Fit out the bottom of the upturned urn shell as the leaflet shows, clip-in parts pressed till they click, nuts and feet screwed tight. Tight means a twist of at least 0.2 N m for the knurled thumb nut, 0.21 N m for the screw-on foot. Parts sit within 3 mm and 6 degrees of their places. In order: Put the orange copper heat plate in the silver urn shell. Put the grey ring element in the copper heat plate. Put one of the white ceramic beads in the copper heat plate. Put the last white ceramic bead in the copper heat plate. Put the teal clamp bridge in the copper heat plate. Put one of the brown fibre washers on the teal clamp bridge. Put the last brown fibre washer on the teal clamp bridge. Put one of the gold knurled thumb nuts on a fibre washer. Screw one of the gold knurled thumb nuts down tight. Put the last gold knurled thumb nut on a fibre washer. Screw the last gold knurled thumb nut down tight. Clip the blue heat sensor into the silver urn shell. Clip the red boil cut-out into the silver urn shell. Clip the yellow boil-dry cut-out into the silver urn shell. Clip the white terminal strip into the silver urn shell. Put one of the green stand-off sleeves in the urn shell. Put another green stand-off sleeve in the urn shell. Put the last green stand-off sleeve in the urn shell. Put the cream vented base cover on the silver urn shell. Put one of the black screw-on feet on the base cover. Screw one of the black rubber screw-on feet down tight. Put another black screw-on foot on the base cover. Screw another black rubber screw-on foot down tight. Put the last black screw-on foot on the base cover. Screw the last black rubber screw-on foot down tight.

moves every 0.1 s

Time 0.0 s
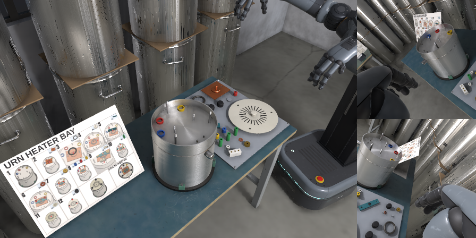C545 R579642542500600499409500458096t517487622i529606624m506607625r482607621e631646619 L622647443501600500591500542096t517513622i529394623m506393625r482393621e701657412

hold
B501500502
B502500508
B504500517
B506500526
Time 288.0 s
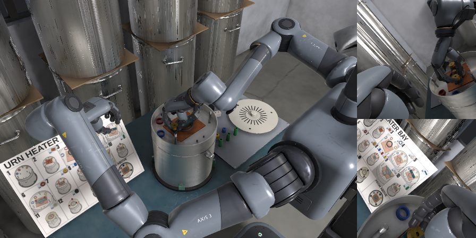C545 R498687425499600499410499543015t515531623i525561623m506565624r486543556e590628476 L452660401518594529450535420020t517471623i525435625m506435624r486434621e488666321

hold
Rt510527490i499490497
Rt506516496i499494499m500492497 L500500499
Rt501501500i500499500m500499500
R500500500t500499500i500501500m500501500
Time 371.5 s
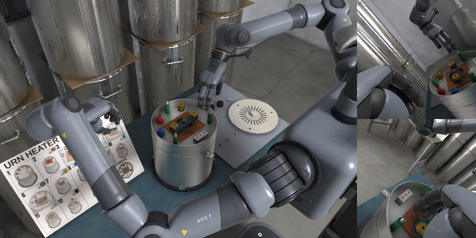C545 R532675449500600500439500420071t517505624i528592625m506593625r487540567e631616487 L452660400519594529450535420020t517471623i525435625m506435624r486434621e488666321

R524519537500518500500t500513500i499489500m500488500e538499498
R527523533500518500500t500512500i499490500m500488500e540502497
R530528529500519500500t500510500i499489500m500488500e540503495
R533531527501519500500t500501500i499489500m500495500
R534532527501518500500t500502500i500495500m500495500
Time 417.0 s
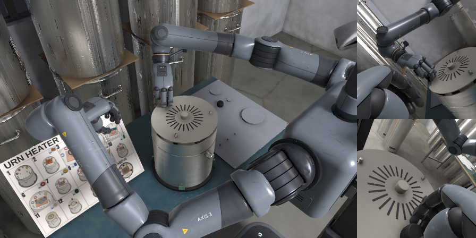C545 R491681451499600500502500400026t517524623i525567624m506566623r487540561e573634459 L452660401519594529450535420020t517471623i525435625m506435624r486434621e488666321

R502500497500533499500
R503500497499540499500t501511498i500499500r500501497e538498540
R502500497499548499500
R501500496499550499500
R501500496499547500500t503509499r500501499
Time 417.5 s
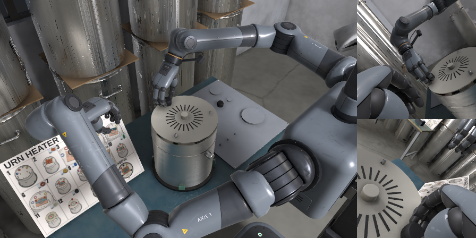C545 R491681451500600501430501428024t515526623i525567624m506565623r487541557e594632479 L452660401518594529450535420020t517471623i525435625m506435624r486434621e488666321

R501500496500543500500
R501500496500542500500t504508498i500498499r500502499
R500500496500542500500t504508498i500497499
R500501496500542500500e499498500
R500501497500547501500e493508499
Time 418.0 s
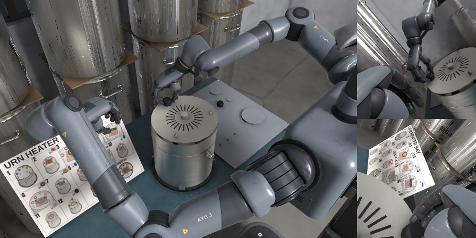C545 R491681451501600500400501500024t515527623i525567624m506566624r486543556e601623481 L452660400519594529450535420020t517471623i525435625m506435624r486434621e488666321

R499500497500552501500t504509498i499495499m500497499
R499500497501554500500
R498500498501555500500
R498499498502555500500e463496470
R499499499502549500500t503506499i500496500m500498500e466492468
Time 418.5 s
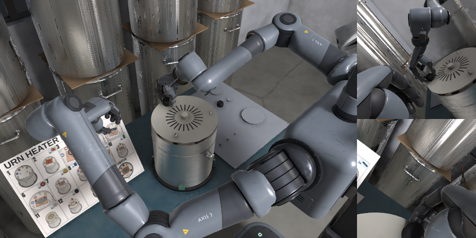C545 R491681451500600499446501584023t516527623i525567624m506565623r486543556e587623472 L453660400518594529450535420020t517471623i525435625m506435624r486434621e488666321

R499499499502523500500t501502500i500499500m500499500
R499499499501494500500t500499500i500501500m500501500
R499500499500470501500t500499500i500501500m500502500e519497517
R499500499500455501500t500498500i500502500m500502500
R500500499500449500500t500498500i500503500m500502500e533502525
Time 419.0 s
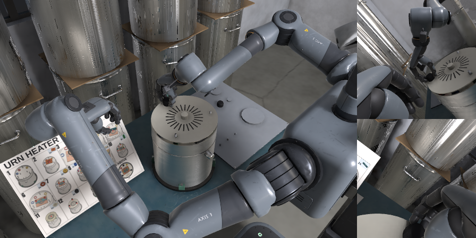C545 R491681451500600500431500572027t516525623i526569624m506568624r486543556e590621474 L452660400518594529450535420020t517471623i525435625m506435624r486434621e488665320

R500500499500447500500t500497500m500502500
R500500499500449500500i500501500e525504516
R500499500499451501500t500499500i500499500e516499509
R500499501499454501500t500499500i500499500m500501500r500499502
R500499501499459500500t501499500i500501500m500502500r500499505
